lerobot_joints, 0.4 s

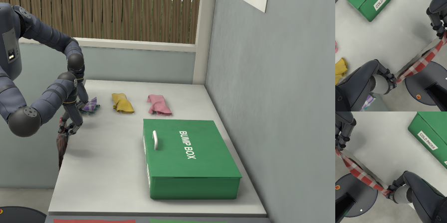R joints 52 36 -77 123 56 -92 70, 327 -72 87, -55 -5 -83, 81 21 -55, 0, tips 14 39 126, 21 53 126, 4 52 126, -13 47 122, -27 49 109. L joints 45 49 -72 131 55 -90 74, 311 135 87, -55 -5 -83, -84 7 55, 0, tips 15 -37 125, 22 -51 126, 3 -49 126, -12 -47 122, -27 -48 109. Torso joints 747. Base. Camera 684 -1540 832, 3 92 -39, 100 0 8
{"right_j1.pos": 51.7, "right_j2.pos": 35.8, "right_j3.pos": -77.3, "right_j4.pos": 123.2, "right_j5.pos": 56.3, "right_j6.pos": -91.8, "right_j7.pos": 70.3, "right_grip.pos": 0, "right_thumb_x.pos": 13.9, "right_thumb_y.pos": 38.9, "right_thumb_z.pos": 125.8, "right_index_x.pos": 20.8, "right_index_y.pos": 52.7, "right_index_z.pos": 126.3, "right_middle_x.pos": 4.2, "right_middle_y.pos": 52.4, "right_middle_z.pos": 126.4, "right_ring_x.pos": -12.8, "right_ring_y.pos": 47.1, "right_ring_z.pos": 122.0, "right_little_x.pos": -27.1, "right_little_y.pos": 48.8, "right_little_z.pos": 109.1, "left_j1.pos": 45.2, "left_j2.pos": 49.2, "left_j3.pos": -71.8, "left_j4.pos": 131.0, "left_j5.pos": 55.0, "left_j6.pos": -89.6, "left_j7.pos": 73.8, "left_grip.pos": 0, "left_thumb_x.pos": 15.1, "left_thumb_y.pos": -37.4, "left_thumb_z.pos": 125.0, "left_index_x.pos": 21.5, "left_index_y.pos": -51.1, "left_index_z.pos": 125.9, "left_middle_x.pos": 3.2, "left_middle_y.pos": -49.2, "left_middle_z.pos": 126.0, "left_ring_x.pos": -12.3, "left_ring_y.pos": -47.1, "left_ring_z.pos": 122.1, "left_little_x.pos": -27.2, "left_little_y.pos": -48.5, "left_little_z.pos": 109.1, "t1.pos": 747.3, "forward.pos": 0.0, "left.pos": 0.0, "turn_left.pos": 0.0}

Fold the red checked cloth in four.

{"right_j1.pos": 49.9, "right_j2.pos": 34.4, "right_j3.pos": -77.2, "right_j4.pos": 115.3, "right_j5.pos": 49.9, "right_j6.pos": -86.1, "right_j7.pos": 64.5, "right_grip.pos": 0, "right_thumb_x.pos": 16.7, "right_thumb_y.pos": 63.1, "right_thumb_z.pos": 116.9, "right_index_x.pos": 19.5, "right_index_y.pos": 39.1, "right_index_z.pos": 121.5, "right_middle_x.pos": 4.9, "right_middle_y.pos": 45.0, "right_middle_z.pos": 122.8, "right_ring_x.pos": -12.7, "right_ring_y.pos": 47.4, "right_ring_z.pos": 122.0, "right_little_x.pos": -27.1, "right_little_y.pos": 49.5, "right_little_z.pos": 109.1, "left_j1.pos": 45.5, "left_j2.pos": 47.7, "left_j3.pos": -74.2, "left_j4.pos": 123.1, "left_j5.pos": 49.4, "left_j6.pos": -83.6, "left_j7.pos": 69.5, "left_grip.pos": 0, "left_thumb_x.pos": 17.1, "left_thumb_y.pos": -58.6, "left_thumb_z.pos": 116.4, "left_index_x.pos": 19.8, "left_index_y.pos": -38.3, "left_index_z.pos": 120.6, "left_middle_x.pos": 4.0, "left_middle_y.pos": -42.5, "left_middle_z.pos": 122.1, "left_ring_x.pos": -12.3, "left_ring_y.pos": -47.9, "left_ring_z.pos": 122.0, "left_little_x.pos": -27.5, "left_little_y.pos": -49.0, "left_little_z.pos": 109.1, "t1.pos": 748.5, "forward.pos": 0.0, "left.pos": 0.0, "turn_left.pos": 0.0}
